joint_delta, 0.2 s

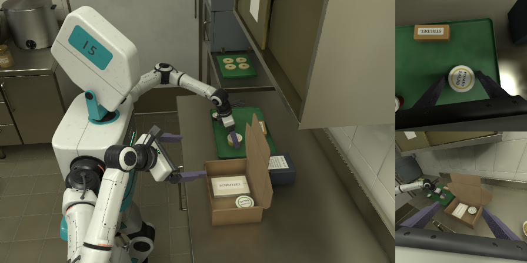R joints 76 76 -21 139 -71 73 47, 356 -155 1234, 60 61 -52, 54 -78 -31, 128. L joints 79 63 -87 96 -109 71 46, 547 374 875, 31 5 -95, 17 -99 0, 96. Torso joints 359. Base. Camera 399 -917 1916, -2 79 -61, 100 2 0

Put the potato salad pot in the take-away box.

L500499500500499500500461 B500500500
